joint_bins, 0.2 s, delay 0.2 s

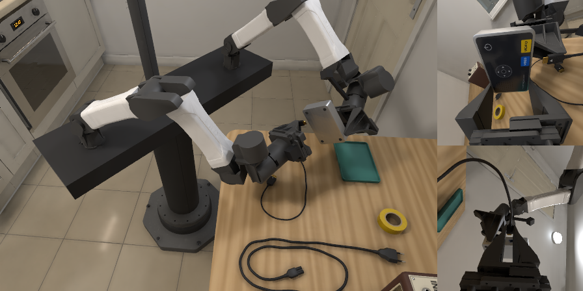R joints 25 62 82 -73 29 76, 500 89 152, 5 99 16, -52 -11 85, 14. L joints 1 48 83 -2 25 105, 590 118 166, 32 -91 -26, -79 -10 -61, 70. Camera 780 -448 681, -51 47 -72, 69 72 -2

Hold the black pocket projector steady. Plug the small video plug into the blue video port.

128 128 128 127 127 129 13 128 128 128 127 127 130 202
